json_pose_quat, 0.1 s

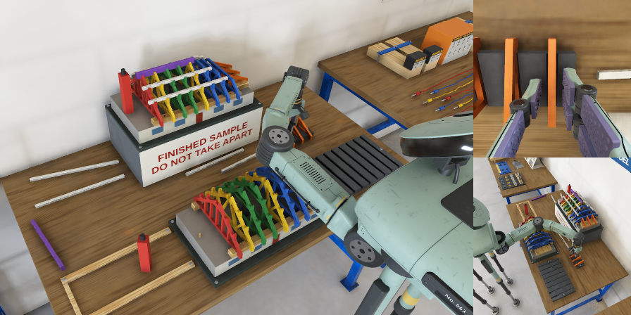R 806 -238 45, 0 0 -100, 0 100 0, 24. Base. Camera -60 701 1062, 57 -46 -68, -58 -81 7
{"arm": {"position": [0.806, -0.238, 0.045], "rotation": [0.001, -0.002, -1.000, 0.000], "gripper": 0.024}, "base": [0.000, 0.000, 0.000]}

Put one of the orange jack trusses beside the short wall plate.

{"arm": {"gripper": 0.000}}
